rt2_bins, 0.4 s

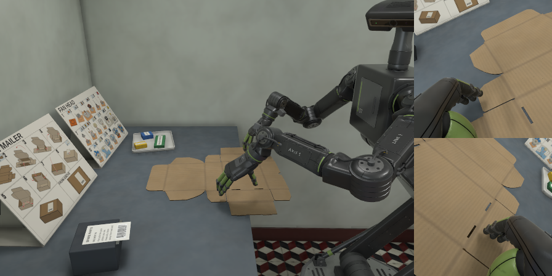R 442 -188 46, -16 5 -99, 98 16 -15, 96, tips 15 -12 123, 21 105 124, 4 106 125, -13 107 122, -28 105 102. L 556 156 61, -9 -28 -96, -99 -8 11, 96, tips 15 12 123, 21 -105 125, 4 -106 126, -13 -107 122, -29 -105 102. Base. Camera 610 1115 605, 5 -93 -36, -100 -4 -2

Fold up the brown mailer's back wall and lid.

0 90 77 128 124 143 115 0 128 128 128 128 128 128 128 128 128 128 128 128 128 128 128 56 137 124 146 139 124 0 128 128 128 128 128 128 128 128 128 128 128 128 128 128 128 128 128 128
